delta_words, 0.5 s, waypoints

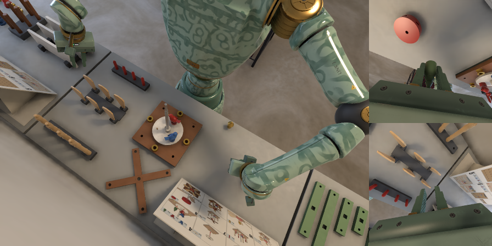R -360 604 494, -26 96 -11, -90 -28 -33, 22. L 240 719 153, 11 91 41, -97 1 24, 27. Base. Camera 832, 4 92 40, 100 -5 0

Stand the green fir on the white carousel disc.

R right 0 tipaway 0 L left 195 up 11 away 31 cw 14 close 10 B500500500
